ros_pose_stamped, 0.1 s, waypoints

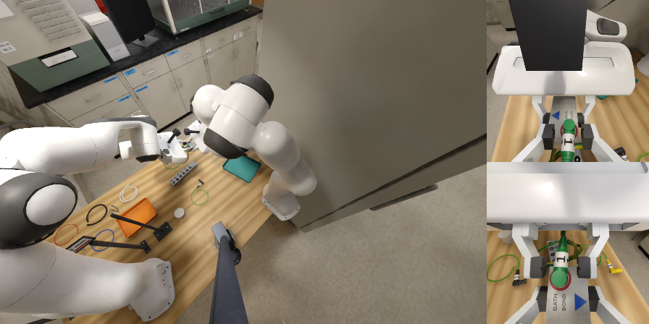R 495 -82 166, -2 86 -50, 100 2 0, 40. L 488 -55 197, 2 -86 -52, -100 -2 0, 30. Camera -104 -36 897, 42 -27 -86, -54 -84 0
right_pose: {position: {x: 0.4948, y: -0.0818, z: 0.1657}, orientation: {x: -0.606, y: -0.619, z: -0.349, w: 0.357}}
right_gripper: {position: 0.0399}
left_pose: {position: {x: 0.4882, y: -0.0551, z: 0.1968}, orientation: {x: 0.623, y: -0.609, z: 0.351, w: 0.344}}
left_gripper: {position: 0.0300}

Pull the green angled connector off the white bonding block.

right_pose: {position: {x: 0.4950, y: -0.0816, z: 0.1658}, orientation: {x: -0.604, y: -0.623, z: -0.347, w: 0.356}}
right_gripper: {position: 0.0299}
left_pose: {position: {x: 0.4879, y: -0.0562, z: 0.1963}, orientation: {x: 0.623, y: -0.609, z: 0.352, w: 0.342}}
left_gripper: {position: 0.0000}
